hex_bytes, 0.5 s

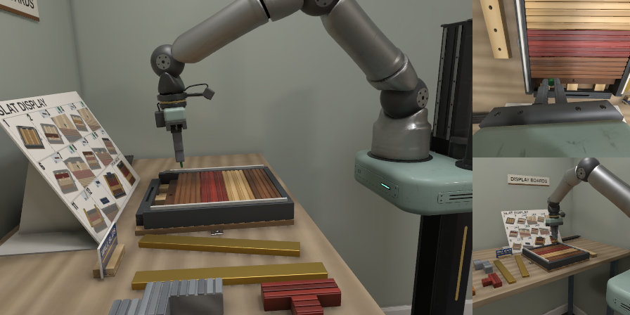R -144 193 836, 5 100 2, 20 1 -98, 11. Base. Camera 1150, -1 23 97, 100 3 0

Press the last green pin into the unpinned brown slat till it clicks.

67AADE95A7E1754938FA4800800800
